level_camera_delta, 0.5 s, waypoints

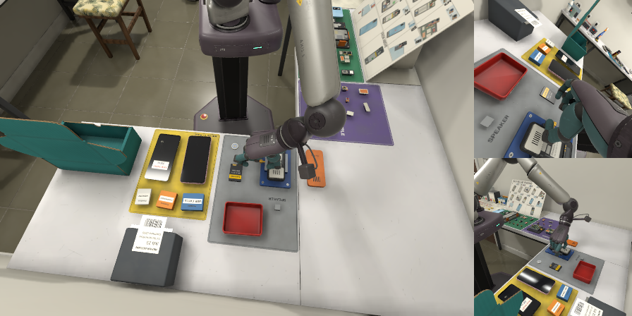R 47 558 259, -1 100 -3, -99 -1 10, 30, tips 16 16 107, 16 78 108, 6 44 74, -10 40 66, -21 39 60. Base. Camera 609, -1 89 46, 100 1 0

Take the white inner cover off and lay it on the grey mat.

R555527494503500499501t500500500i500500500m500500499r500500500l500500499
